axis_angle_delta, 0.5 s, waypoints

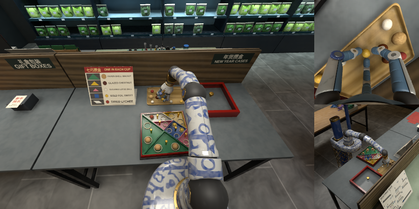R 702 67 28, 3 25 -97, 93 36 12, 27, tips 0 -21 146, 19 11 147, -19 11 147. Base. Camera 18 147 750, 65 -3 -76, -5 -100 0

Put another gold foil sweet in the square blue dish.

position: 0.0 0.0 -0.7; rotation: -0.05 -0.31 0.95 0.5; gripper: 2.8; thumb: 0.0 0.0 0.0; index: 0.0 0.0 0.0; middle: -0.1 0.0 0.0
base: 0.0 0.0 0.0
